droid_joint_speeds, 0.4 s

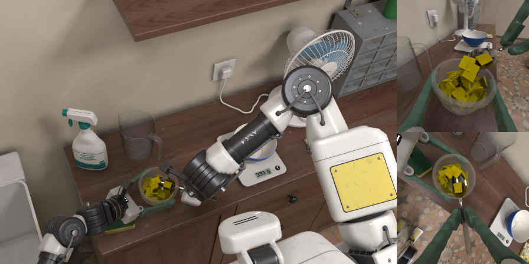R joints 149 3 -117 119 -69 -9 -28, 539 -78 168, 43 -7 -90, 68 -62 38, 6. L joints 69 29 -49 96 -42 -5 -143, 616 -18 92, 29 -88 -39, -96 -25 -15, 107. Torso joints 405. Camera -59 254 1349, 52 -30 -80, -42 -91 7

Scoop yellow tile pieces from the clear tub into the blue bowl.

[-0.18, 0.76, 0.00, 0.40, 0.54, -0.56, -0.28, 1.00, 0.11, 0.03, -0.08, 0.24, -0.03, -0.37, -0.08, 0.17, 0.000]
